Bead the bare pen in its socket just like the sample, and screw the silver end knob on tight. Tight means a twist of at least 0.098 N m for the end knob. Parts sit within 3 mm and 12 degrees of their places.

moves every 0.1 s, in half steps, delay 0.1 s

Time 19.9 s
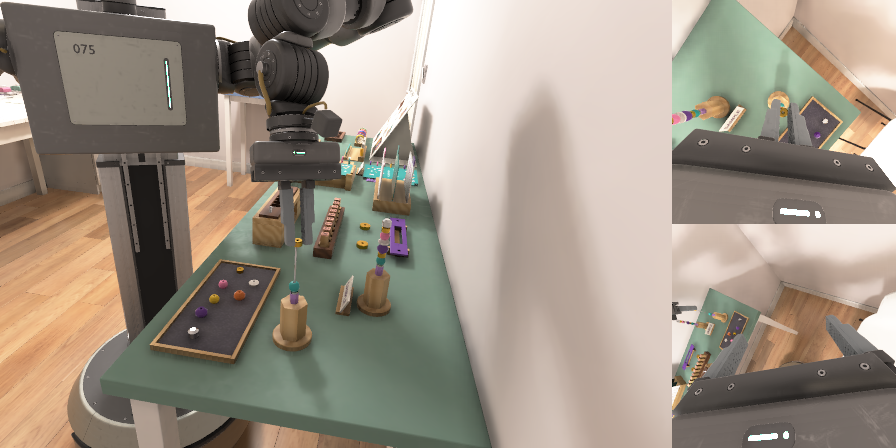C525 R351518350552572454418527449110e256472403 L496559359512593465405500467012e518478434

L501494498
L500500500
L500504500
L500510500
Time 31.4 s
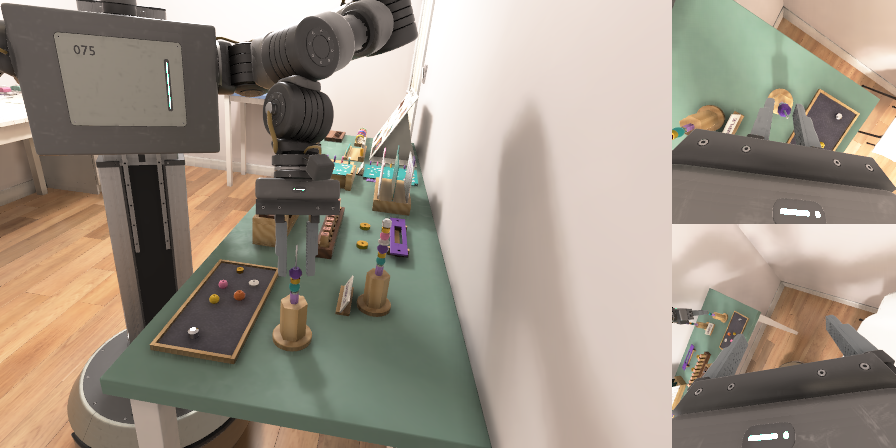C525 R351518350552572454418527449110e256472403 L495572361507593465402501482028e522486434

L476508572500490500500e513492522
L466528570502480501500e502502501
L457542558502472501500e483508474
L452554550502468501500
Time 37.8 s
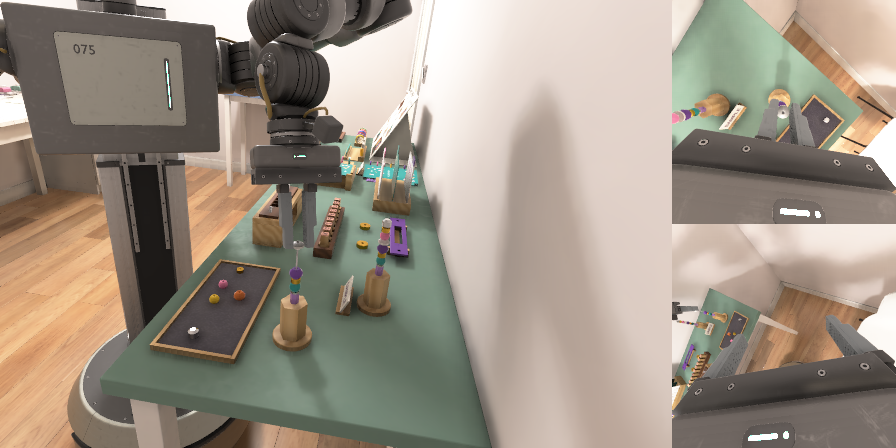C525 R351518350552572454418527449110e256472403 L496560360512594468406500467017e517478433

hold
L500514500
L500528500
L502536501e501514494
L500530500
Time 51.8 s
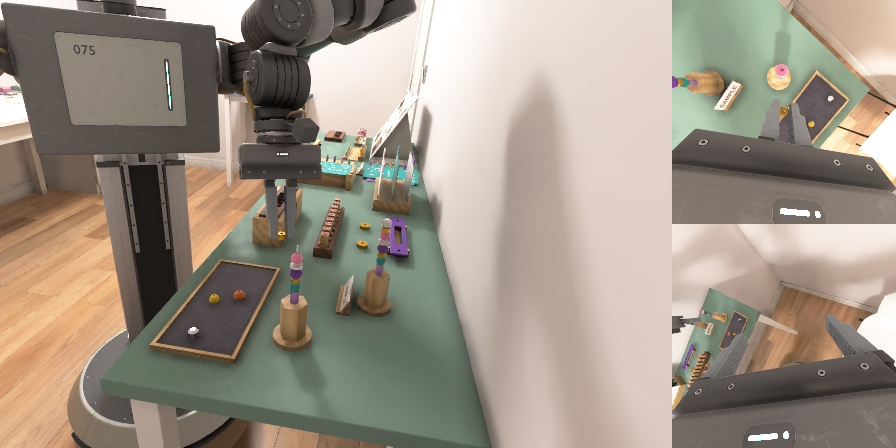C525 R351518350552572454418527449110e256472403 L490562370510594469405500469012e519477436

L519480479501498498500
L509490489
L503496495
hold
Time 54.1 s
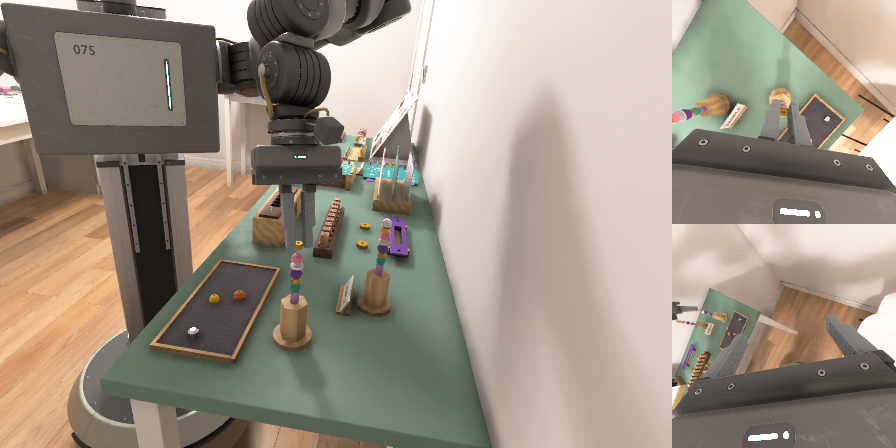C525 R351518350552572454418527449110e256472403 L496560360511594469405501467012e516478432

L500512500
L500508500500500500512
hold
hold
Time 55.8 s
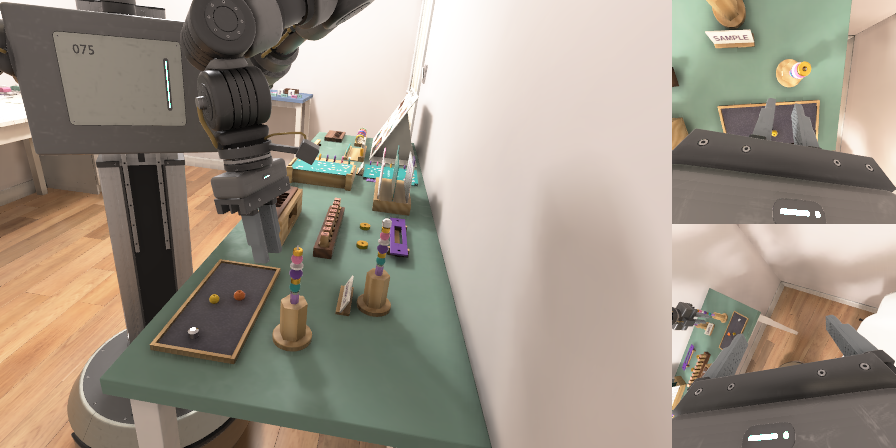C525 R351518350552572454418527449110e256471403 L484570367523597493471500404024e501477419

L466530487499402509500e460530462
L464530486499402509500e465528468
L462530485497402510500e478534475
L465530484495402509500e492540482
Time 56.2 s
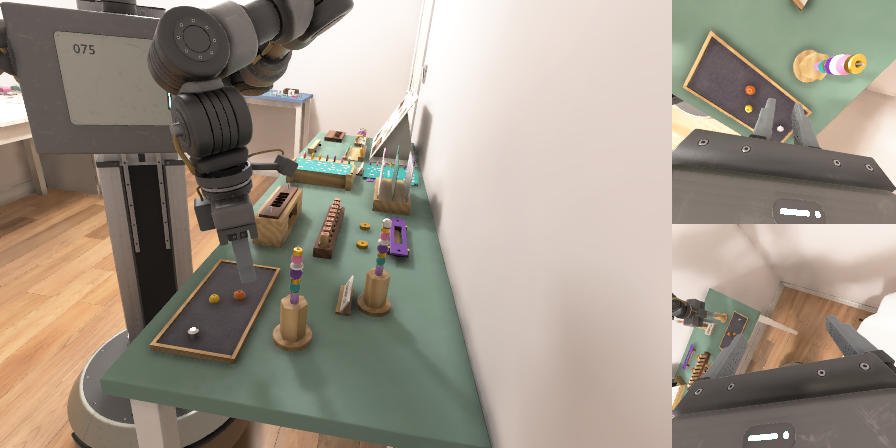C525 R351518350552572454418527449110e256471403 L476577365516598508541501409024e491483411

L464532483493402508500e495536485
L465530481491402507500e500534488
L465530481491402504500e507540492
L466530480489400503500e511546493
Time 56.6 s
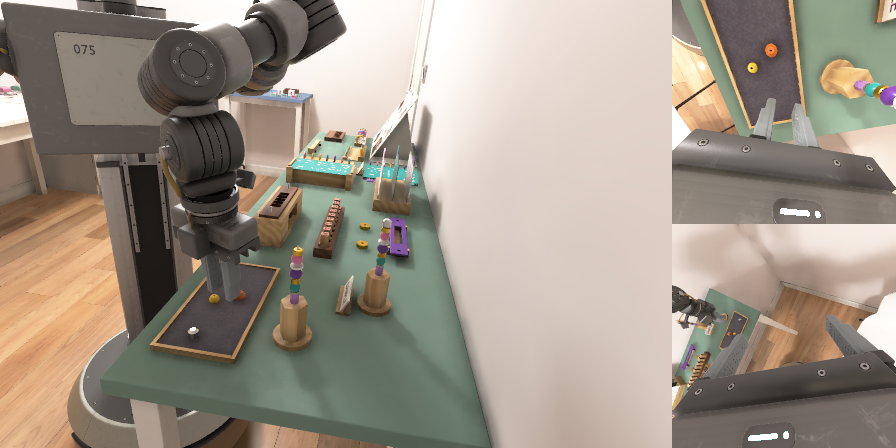C525 R351518350552572454418527449110e256472403 L469583361504599509590500457024e489490407

L466530480490402501500e510544494
L468528479490406501500
L474524485491420499500
L479520488492436498500
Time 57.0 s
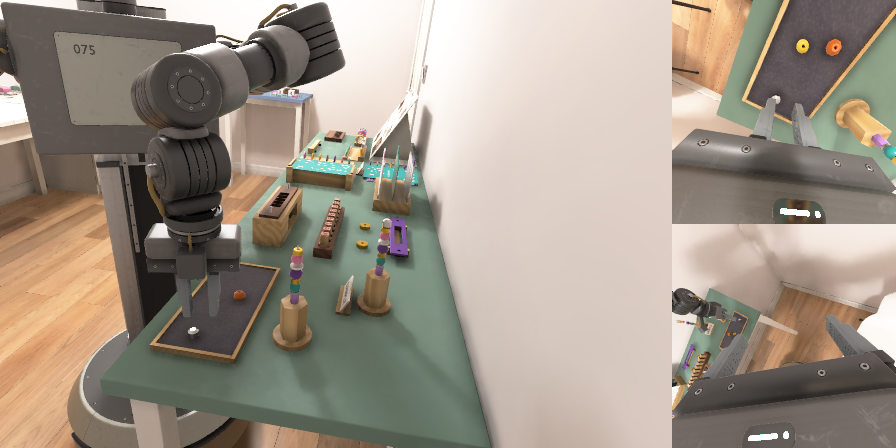C525 R351518350552572454418527449110e256472403 L462589357499600503597500525024e491500406

L488512493497460498500
L493506496498480499500
L498502496498492499500
L500500500
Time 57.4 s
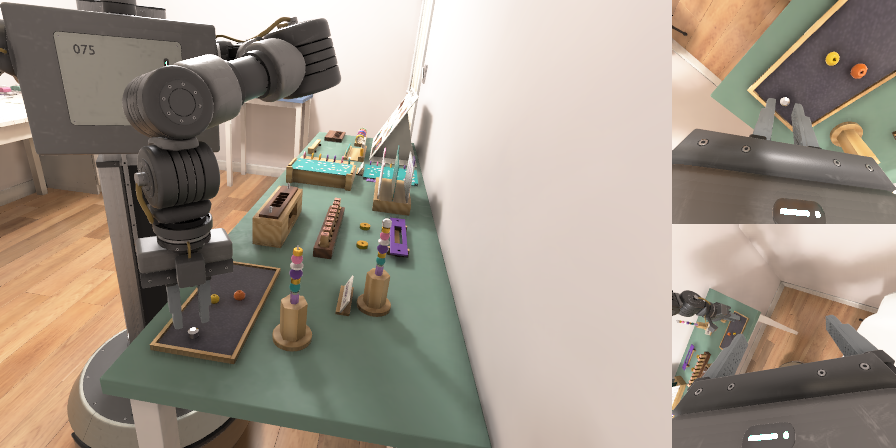C525 R351518350552572454418527449110e256472403 L459592355500600500587500549024e490504405

hold
hold
hold
L501516503
L501530503
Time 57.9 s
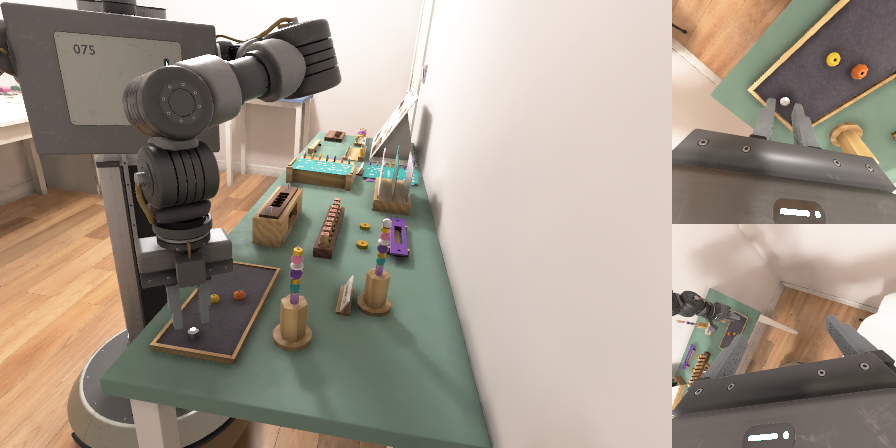C525 R351518350552572454418527449110e256472403 L459592355500600500587500549024e490504405

L501534503
L502528501
hold
L501506503
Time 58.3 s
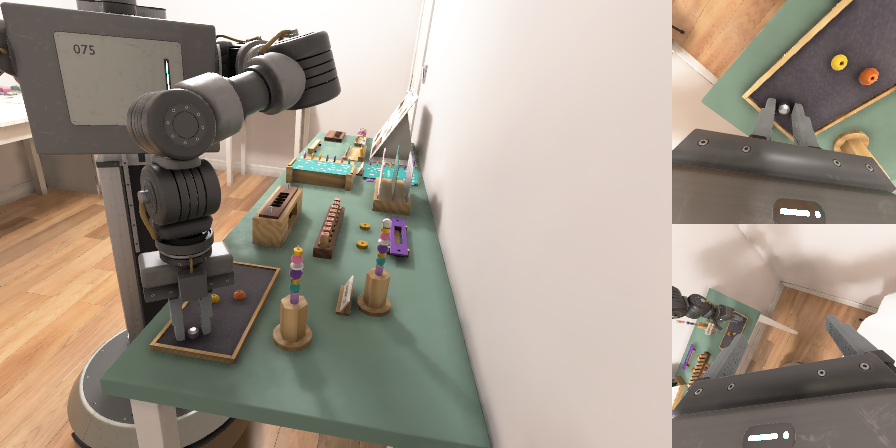C525 R351518350552572454418527449110e256472403 L460598356500600500587500549024e490509404

hold
L499500502500500500476
hold
hold
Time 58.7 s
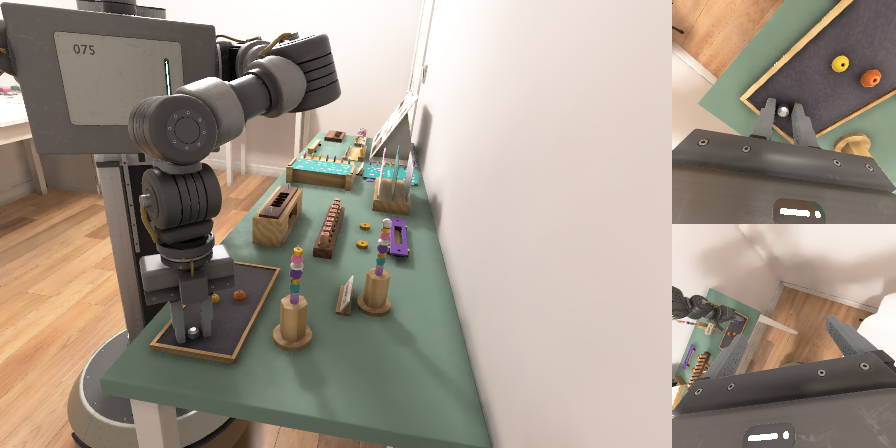C525 R351518350552572454418527449110e256472403 L460599356500600500587500549022e491509404

hold
hold
hold
L500482500
L503462499
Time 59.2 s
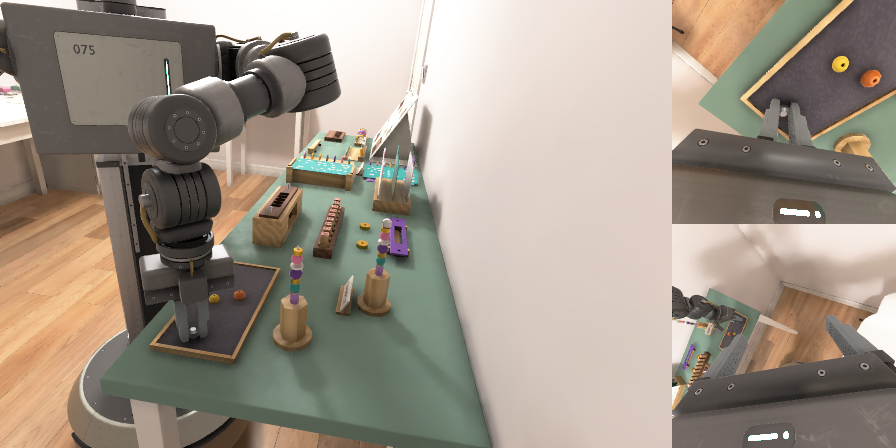C525 R351518350552572454418527449110e256472403 L459598356500600500587500549014e491509404

L507436500e507454509
L512416503e504426514
L520406505e505416519
L529402506e507412527
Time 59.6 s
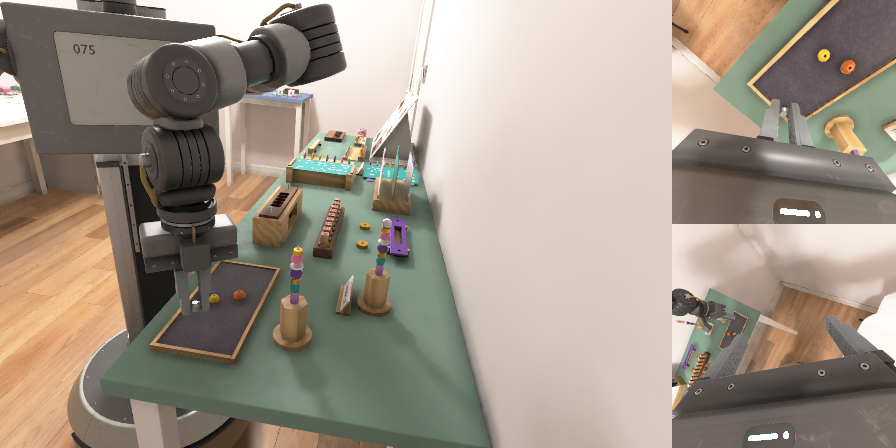C525 R351518350552572454418527449110e256472403 L461584356500600500587500549014e492500406

L535404507e506416529
L541406506e507426532
L558422508e516444532
L575440511e523452537
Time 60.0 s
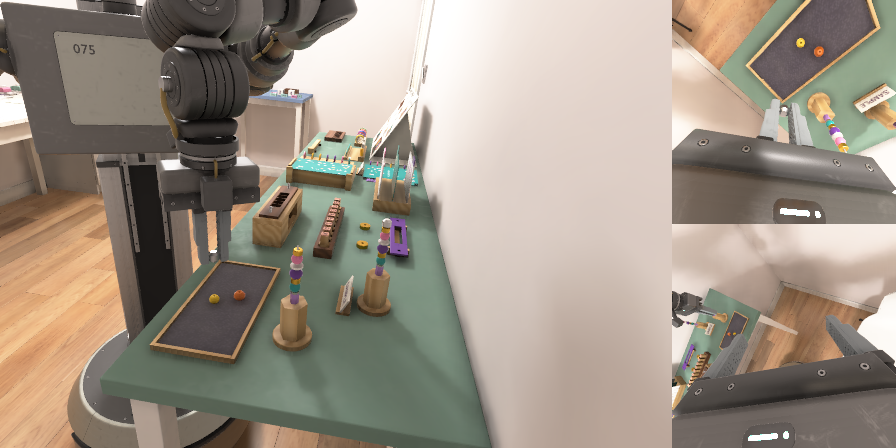C525 R351518350552572454418527449110e256472403 L469564357500600500587500549014e493482412

L587466514e530466536
L591486514e535484532
L579498512e532496524
L556500507
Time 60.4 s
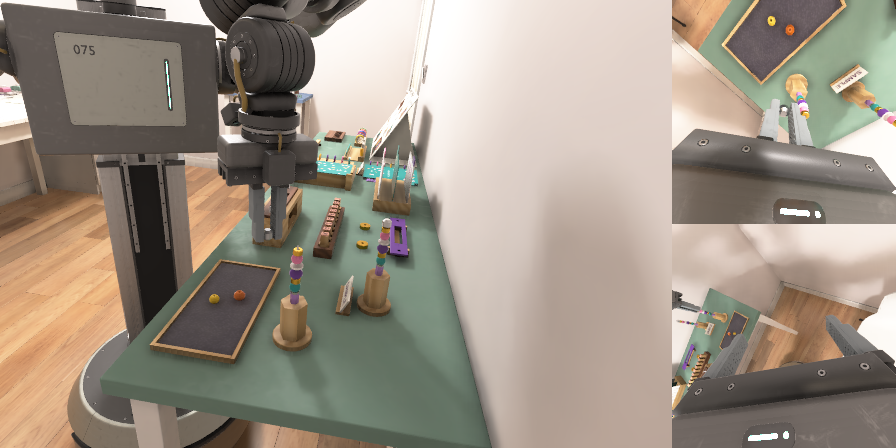C525 R351518350552572454418527449110e256472403 L487558360500600500587500549014e499475419

L532500505
L517500503
hold
hold
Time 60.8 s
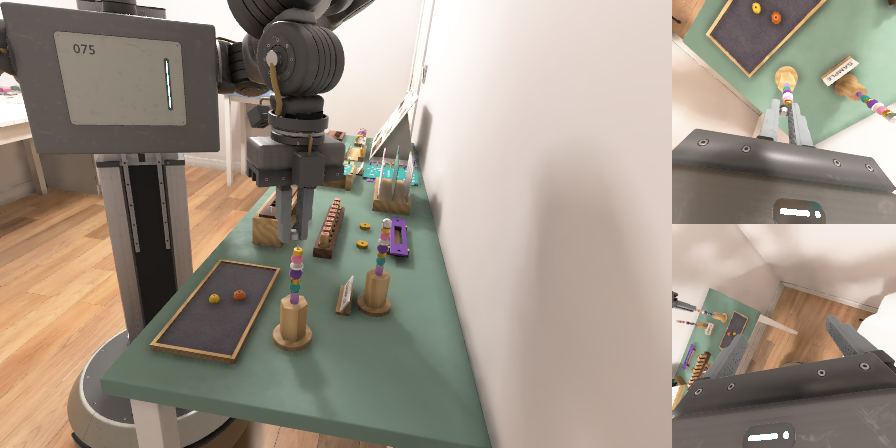C525 R351518350552572454418527449110e256472403 L494558361500600500587500549014e503475421

hold
L503500502
L506500501
L508502502
L506504501
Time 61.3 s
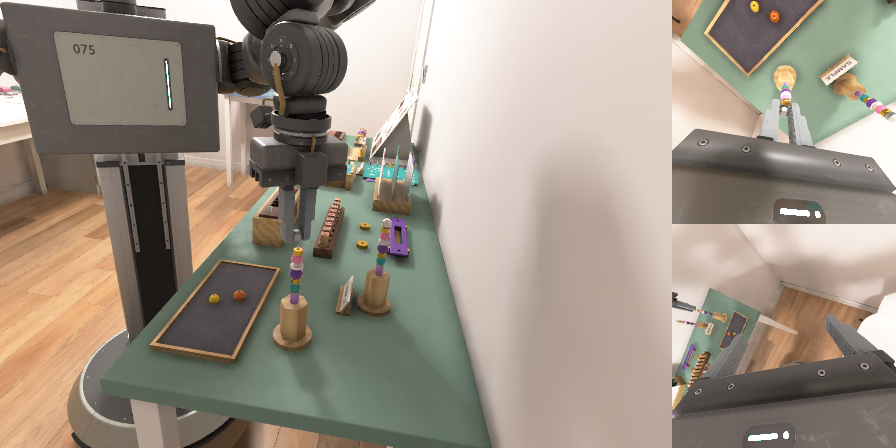C525 R351518350552572454418527449110e256472403 L494558361500600500587500549014e503475422

L503506502
L502506501
L502508501
L500510500
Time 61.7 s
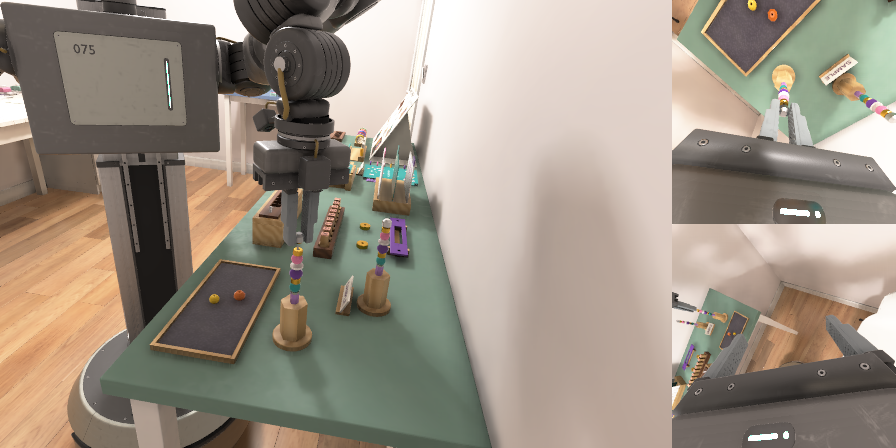C525 R351518350552572454418527449110e256472403 L495559361500600500587500549014e504476422

L500512500
L500512500
hold
hold
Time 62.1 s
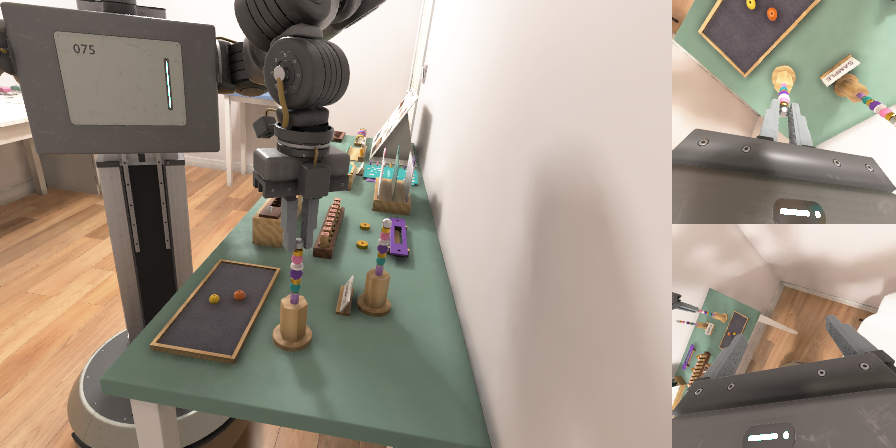C525 R351518350552572454418527449110e256472403 L495561361500600500587500549014e504478422

L502504501500548500500
L502504501500598500500e487480502
L502504501500620500500e488484500
L502504501500622500500e494494499
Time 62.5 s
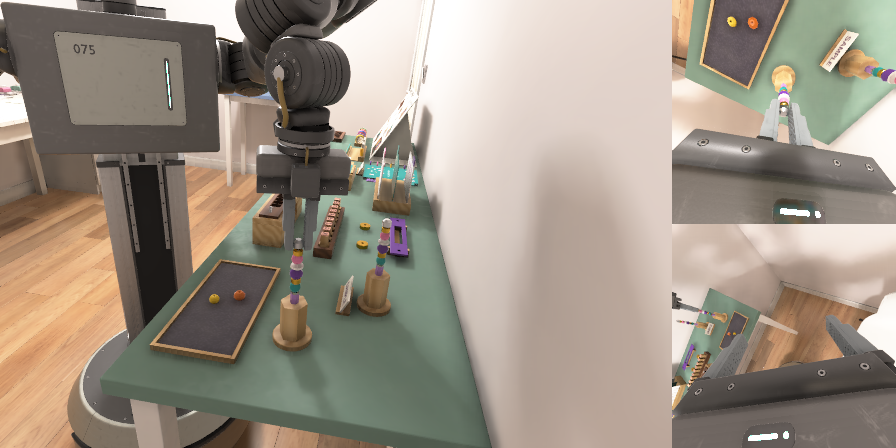C525 R351518350552572454418527449110e256472403 L495561361500600500600500507014e504476422

L503504499502622501500e497500498
L503504499502624501500e499504497
L502504501500624500500
L502504501500622500500e498500499
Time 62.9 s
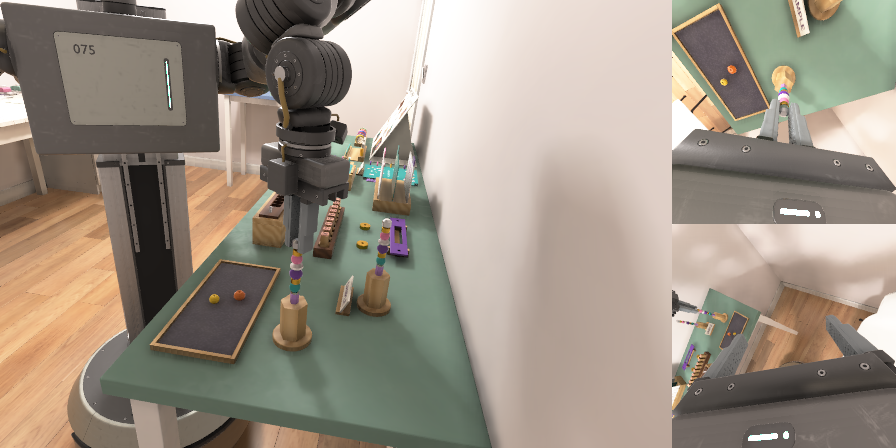C525 R351518350552572454418527449110e256472403 L496561361500600500570500428014e503475422

L500504500501624498500e499506497
L500504500501622498500
L500504500500624500500e498500499
L502502501500624500500e503504499
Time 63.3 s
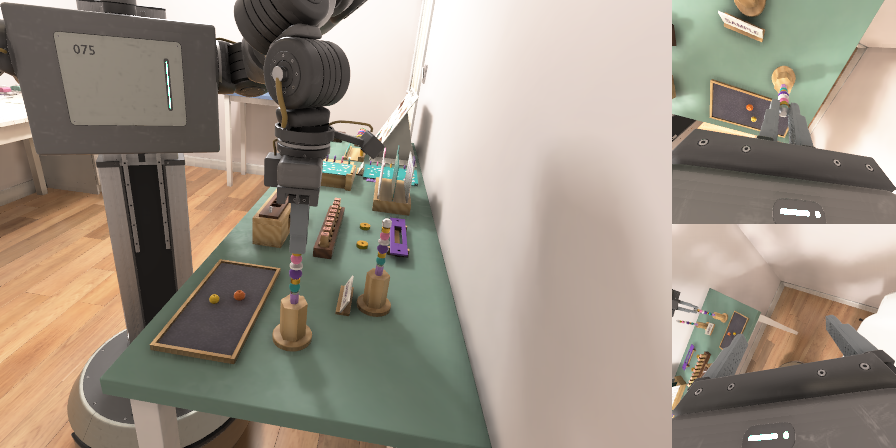C525 R351518350552572454418527449110e256472403 L495561361500600500489500401014e502474422

L502502501500624500500e502506497
L502504501500622500500e499500497
L500502500501622498500e499502497
L499502502501622498500e501504498
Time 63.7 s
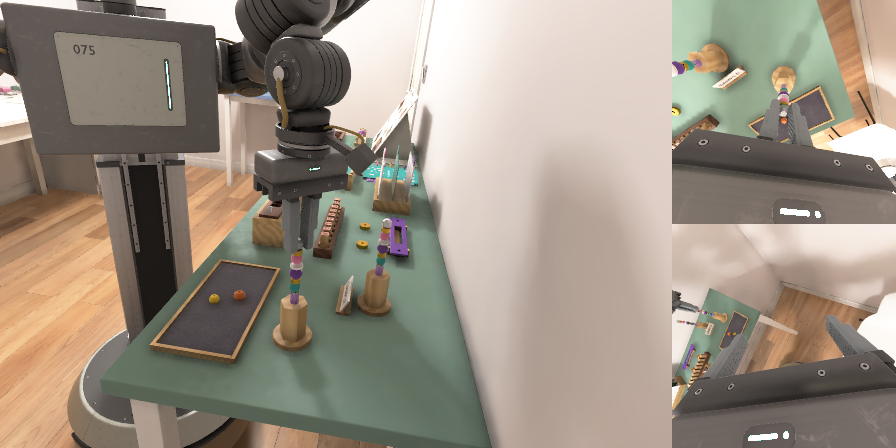C525 R351518350552572454418527449110e256472403 L495561361500600499416500446014e502475422

L502502501501622498500
L502502501500622500500e500500500
L502502501500622500500e503504499
L502502501500622500500e500500500
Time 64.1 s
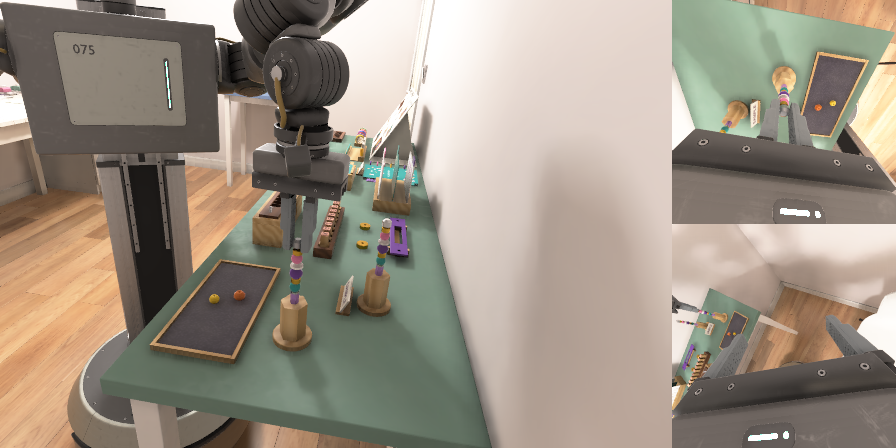C525 R351518350552572454418527449110e256472403 L495561361500600499405500530014e502475422

L502502501500624500500e500500500
L501502503501624498500e503506499
L501502503501622498500
L502502501500622500500
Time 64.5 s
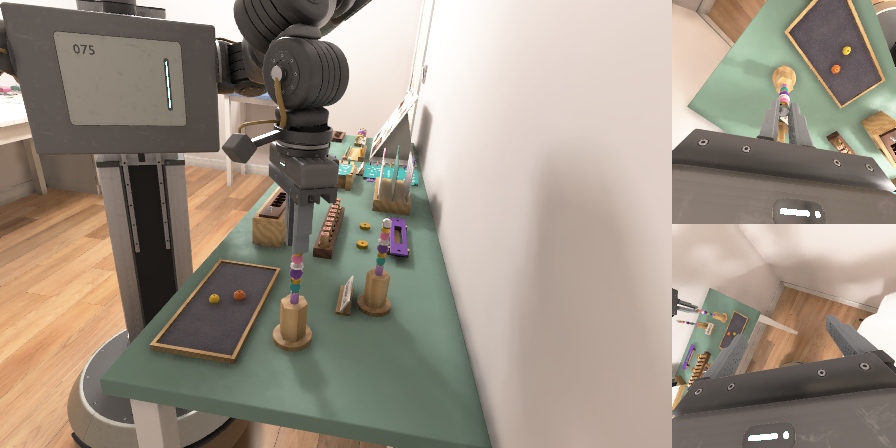C525 R351518350552572454418527449110e256472403 L495561361500600500463500593014e503475422

L502502501500622500500
L502502501500612500510
L502502501500574500508
L502502501500528500500
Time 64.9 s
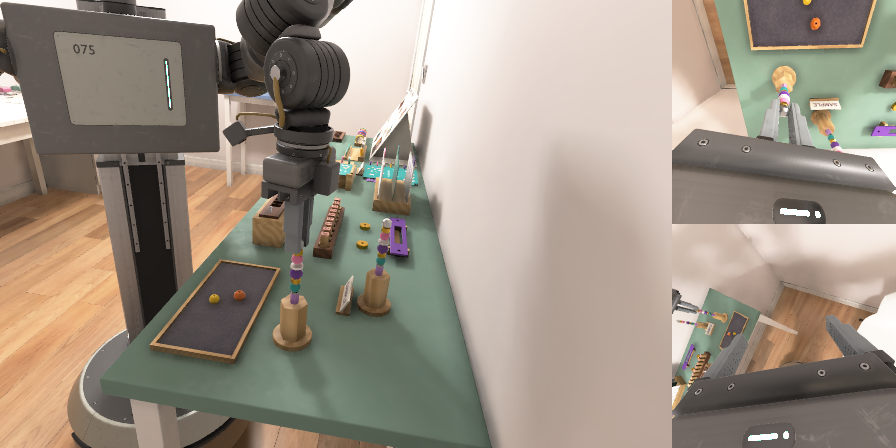C525 R351518350552572454418527449110e256472403 L495561361499600500543501590014e500471422

hold
hold
hold
hold
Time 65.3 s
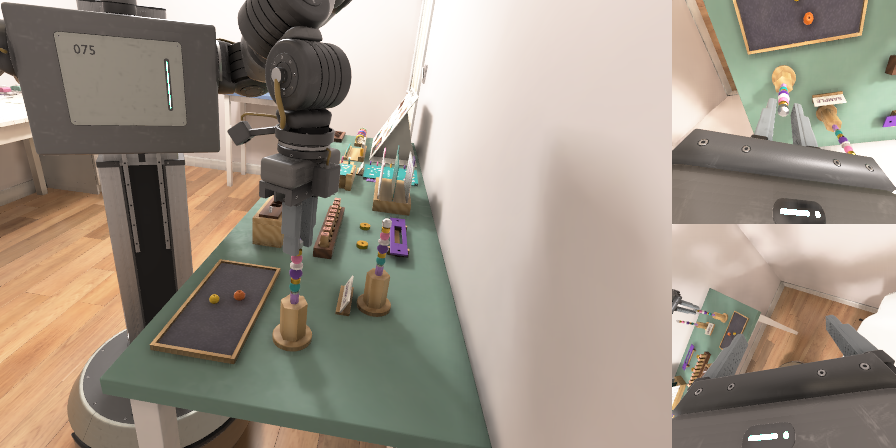C525 R351518350552572454418527449110e256472403 L495562361499600500547501588022e500471423

hold
L501500498500452500500
L500500500500402500500
L502500501500380500500
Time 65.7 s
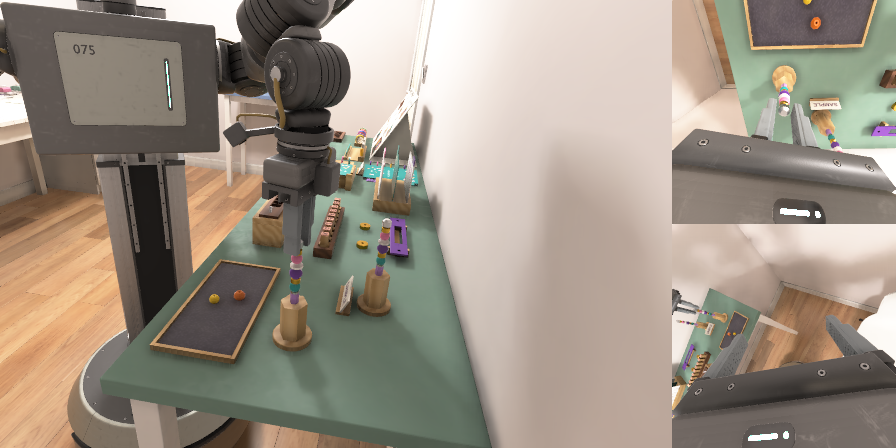C525 R351518350552572454418527449110e256472403 L495562361500600499526501597022e500471422

L502502501500378500500
L500500500500376500500
L502500501500376500500
L500500500500376500500e505514496
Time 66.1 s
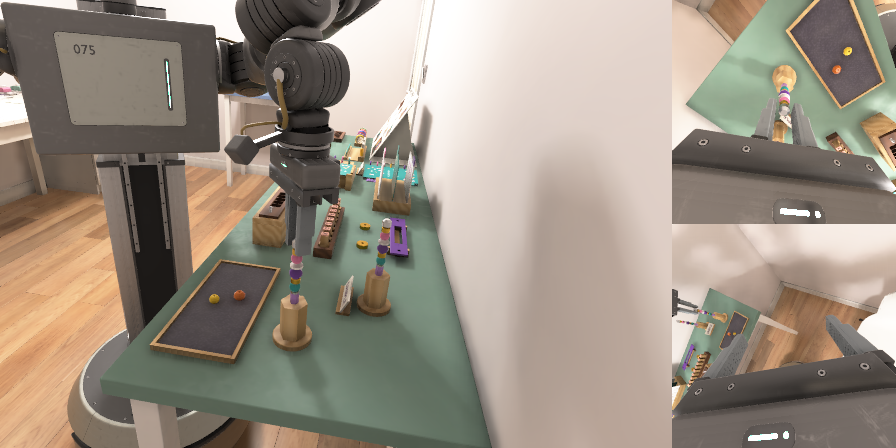C525 R351518350552572454418527449110e256472403 L495562361500600499442501581022e504477422

L500500500502376501500e499506497
L500498500500378500500e497498498
L500500500500376500500e498498499
L500500500500376500500e498500499
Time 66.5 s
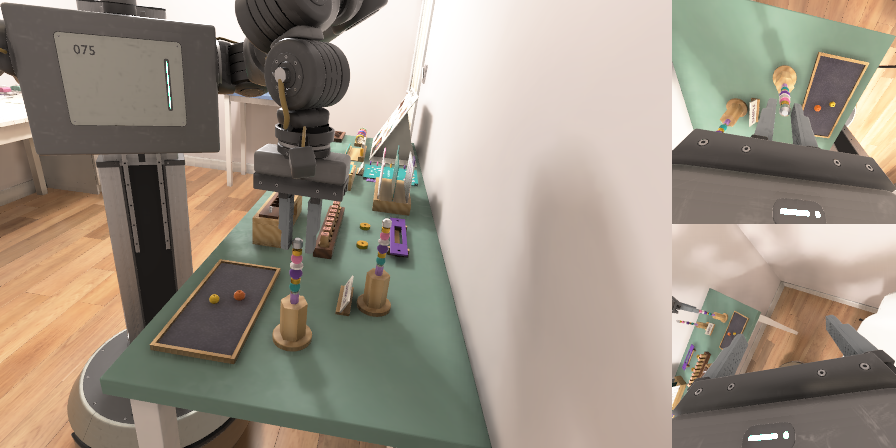C525 R351518350552572454418527449110e256472403 L495562361500600500400500506022e505478421

L500500500500376500500e498500499
L500500500500376500500e498500499
L500500500500376500500e499502497
L499500502500378500500e499500497
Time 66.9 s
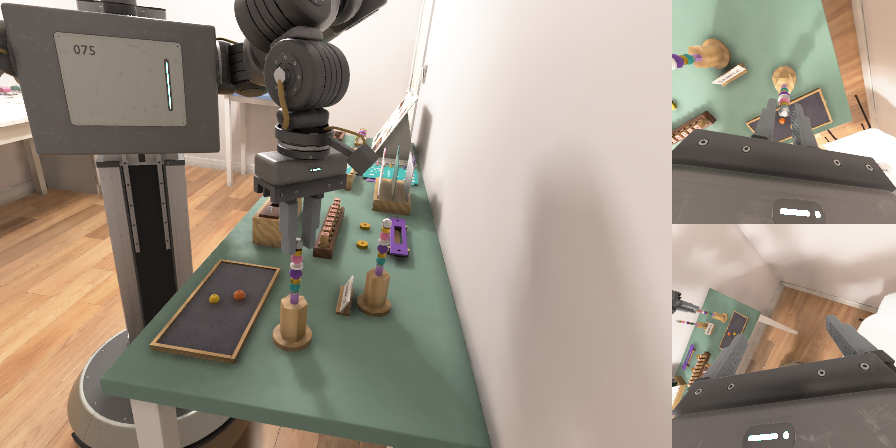C525 R351518350552572454418527449110e256472403 L495562361500600500434500425022e505478421

L501500503500378500500e499500497
L502500501500376500500e498498499
L500500500500376500500e497498498
L500500500500376500500e499502497
